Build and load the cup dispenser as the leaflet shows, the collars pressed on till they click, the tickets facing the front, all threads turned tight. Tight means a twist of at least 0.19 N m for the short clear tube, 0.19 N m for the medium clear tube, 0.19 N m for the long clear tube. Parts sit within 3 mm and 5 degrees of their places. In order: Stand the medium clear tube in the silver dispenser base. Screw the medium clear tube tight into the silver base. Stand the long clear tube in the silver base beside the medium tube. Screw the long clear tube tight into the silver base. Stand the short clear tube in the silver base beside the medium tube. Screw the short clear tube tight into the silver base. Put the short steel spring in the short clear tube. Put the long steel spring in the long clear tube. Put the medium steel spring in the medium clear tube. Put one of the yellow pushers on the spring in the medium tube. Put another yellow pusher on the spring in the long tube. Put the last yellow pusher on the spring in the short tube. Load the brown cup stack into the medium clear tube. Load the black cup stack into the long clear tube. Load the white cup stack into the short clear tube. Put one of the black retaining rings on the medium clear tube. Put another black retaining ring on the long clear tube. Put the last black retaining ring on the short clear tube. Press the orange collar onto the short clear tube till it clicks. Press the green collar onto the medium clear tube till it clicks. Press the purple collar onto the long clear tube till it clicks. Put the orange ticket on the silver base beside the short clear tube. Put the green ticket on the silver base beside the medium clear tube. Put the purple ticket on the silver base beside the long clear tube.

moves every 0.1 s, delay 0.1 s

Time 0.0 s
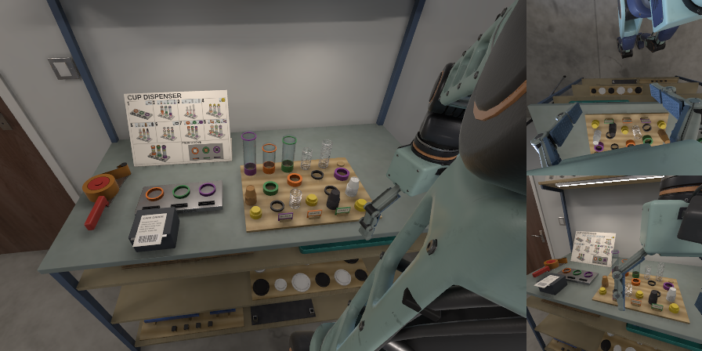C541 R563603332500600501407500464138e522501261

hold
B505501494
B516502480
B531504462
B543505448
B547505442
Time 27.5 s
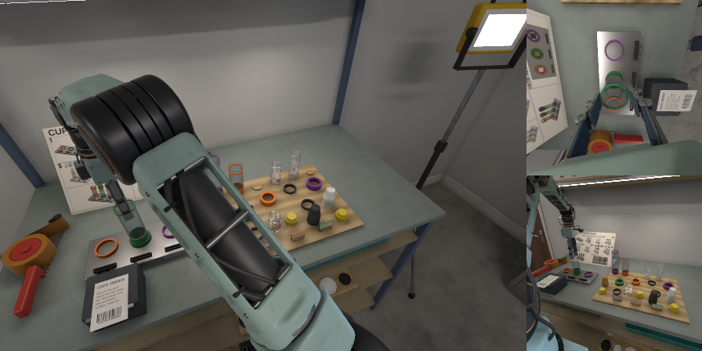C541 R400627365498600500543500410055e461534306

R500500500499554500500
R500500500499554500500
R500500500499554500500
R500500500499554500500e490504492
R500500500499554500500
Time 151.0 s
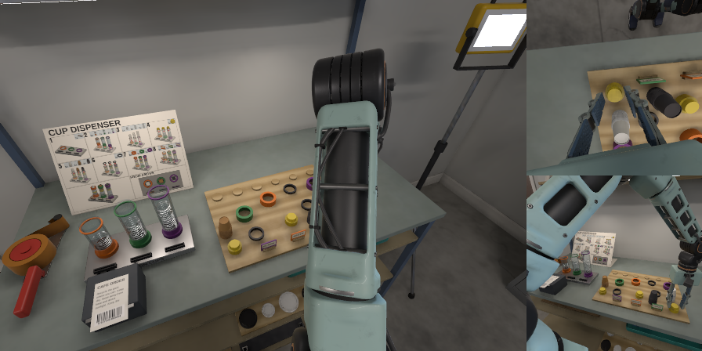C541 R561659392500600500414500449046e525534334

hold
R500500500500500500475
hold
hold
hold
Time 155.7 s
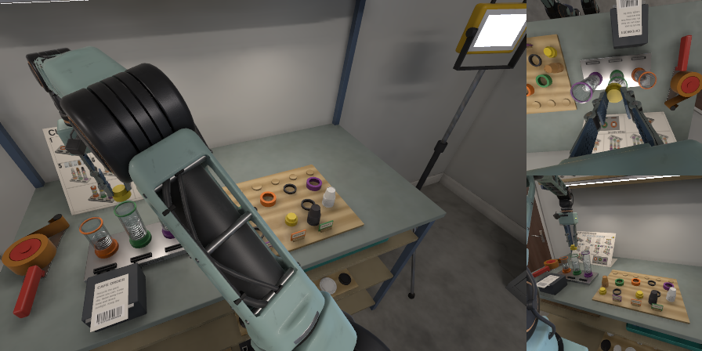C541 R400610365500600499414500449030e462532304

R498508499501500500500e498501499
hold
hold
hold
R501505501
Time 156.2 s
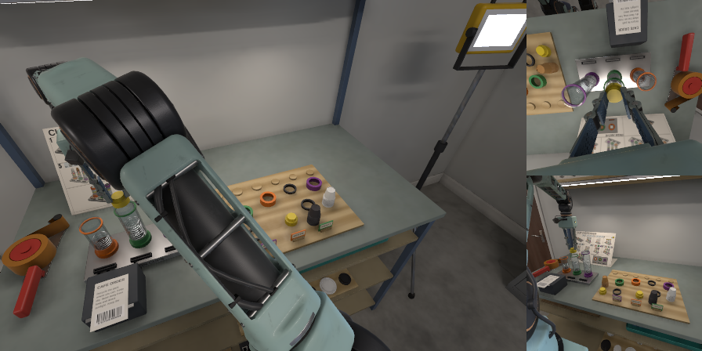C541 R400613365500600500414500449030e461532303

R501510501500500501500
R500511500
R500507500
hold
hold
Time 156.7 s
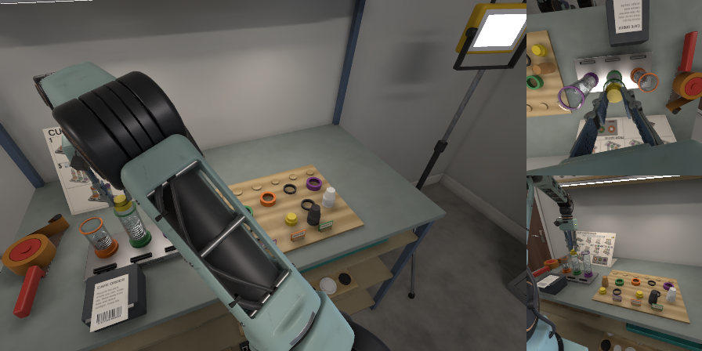C541 R400617365499600500414499449030e461532304

R500500500
hold
R500501500
R500505500
R500509500
R500509500
R500508500500500500516
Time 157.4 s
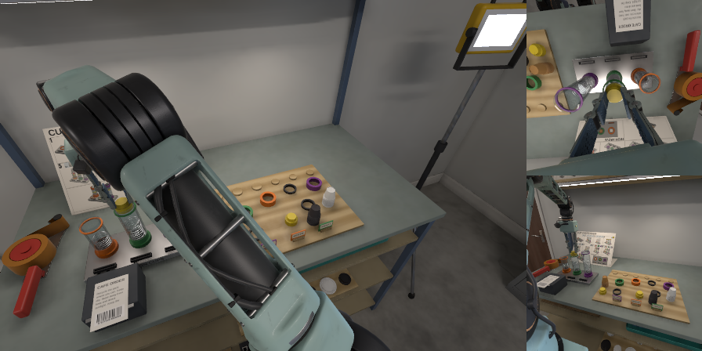C541 R400620365499600500414500449030e461533304

hold
hold
hold
R500500500
hold
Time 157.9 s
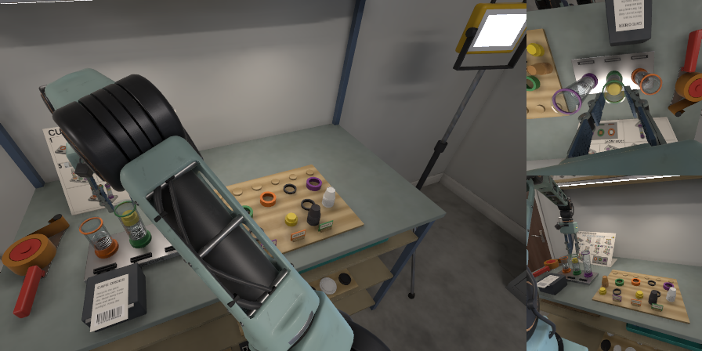C541 R400622365499600500414500449046e461533304

hold
hold
R502488500
R505477500
R515471499
R527473499
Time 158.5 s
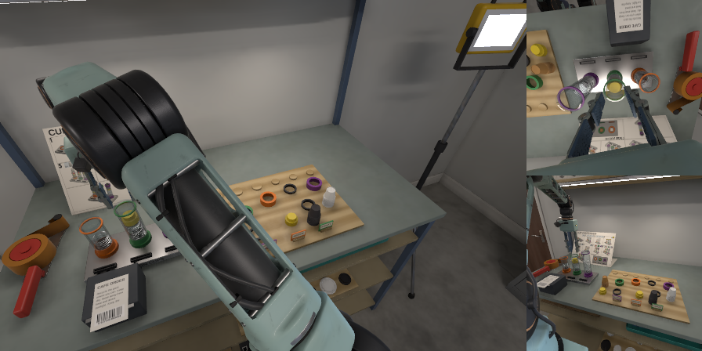C541 R401615365499600500414499449046e464529302

R540481498
R549493497
R552504497
R552510498499500499500
R551513498
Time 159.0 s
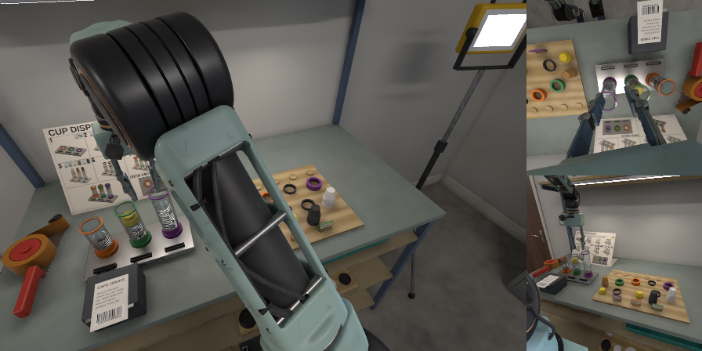C541 R425610364499600501414499449046e479516296

R551515498
R551516500
R550517502
R550517504
R550517506
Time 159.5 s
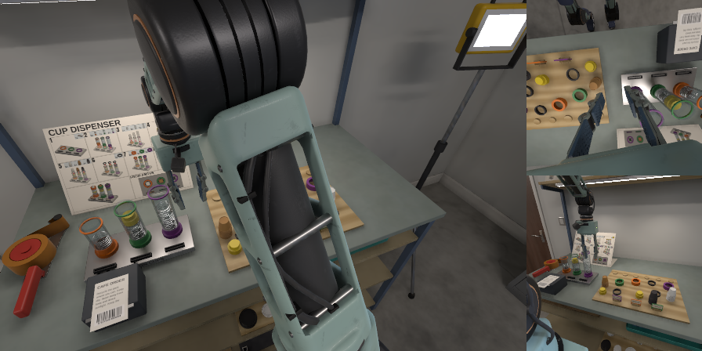C541 R453619365499600500414499449046e491510294

R549517509e509499505
R548517511
R548517513
R548518515
R547519518
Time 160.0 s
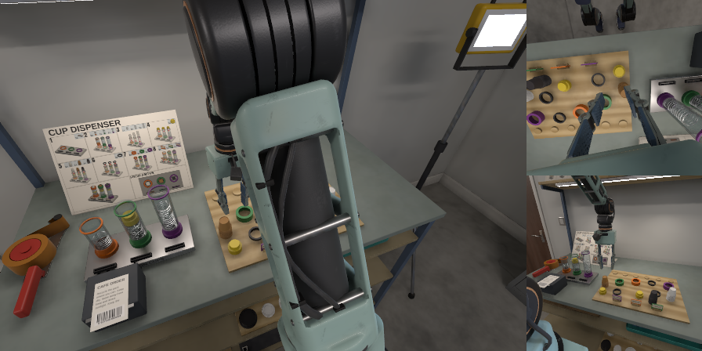C541 R480629371500600500414500449046e497511300

R546518520
R545518520
R544518520
R540518518
R535519516
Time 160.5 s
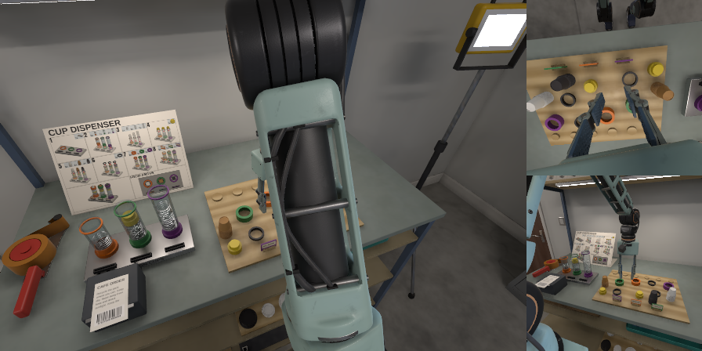C541 R505639382500600500414500449046e502517313

R529518513
R523517511
R515516507
R509514504
R504508502
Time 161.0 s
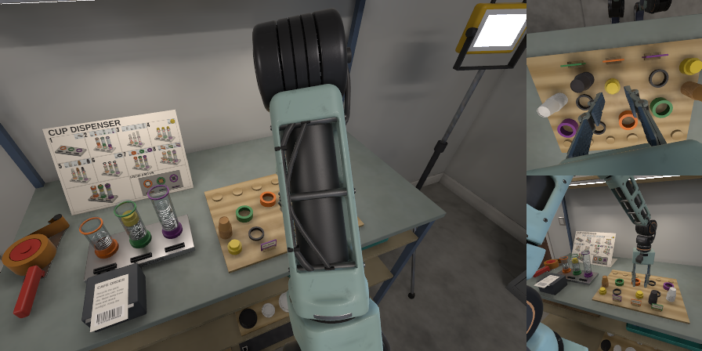C541 R518648387500600500414500449046e506522321

R501502500500500500500
hold
hold
R500512499
R499522499e495510510
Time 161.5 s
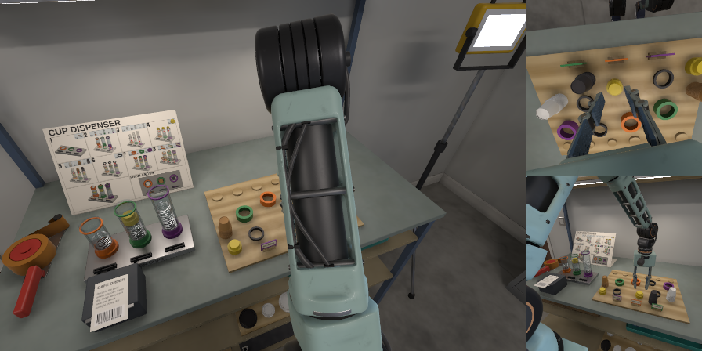C541 R518650388500600500414500449046e506523323

R499523499
R499516500
R501508500
hold
hold
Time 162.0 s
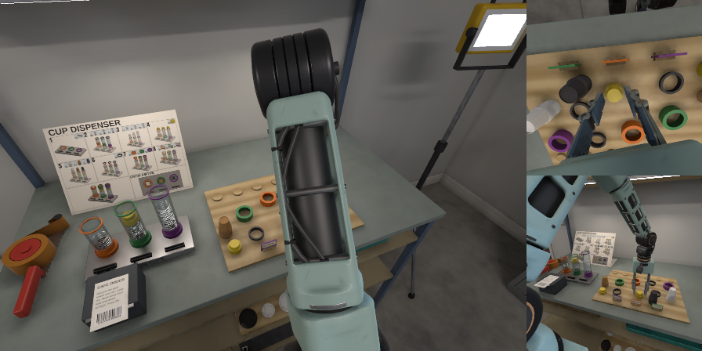C541 R518659387500600500414500449046e505527326

R500500500500500500475
hold
hold
hold
hold
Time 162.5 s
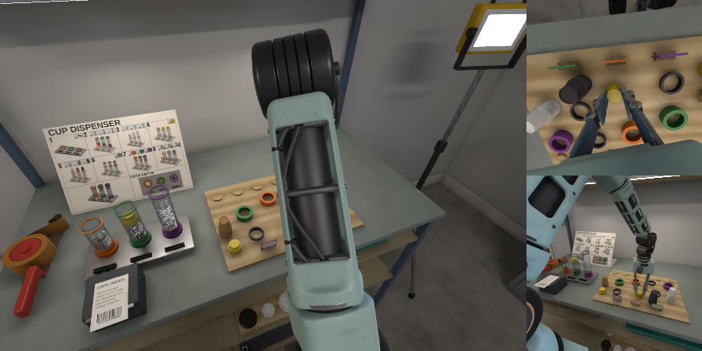C541 R518659387500600500414500449030e505527326

hold
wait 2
R499491500
R498481500
R496472499
R492467499
